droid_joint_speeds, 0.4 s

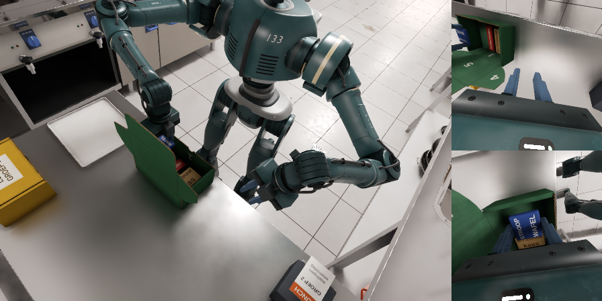R joints 92 29 -100 102 91 -80 -12, 437 -83 111, 0 1 -100, -100 9 0, 56. L joints 48 56 -33 108 90 -93 33, 453 241 187, 12 -44 -89, 15 89 -42, 29. Torso joints 460. Base. Camera 803 318 806, -55 -27 -79, -58 80 13

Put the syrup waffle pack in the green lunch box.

[-0.18, -0.08, -0.20, -0.17, -0.18, 0.27, -0.04, 0.51, 0.03, 0.00, 0.01, 0.00, 0.01, -0.02, 0.02, 0.74, -0.011, 0.000, 0.000, 0.000]
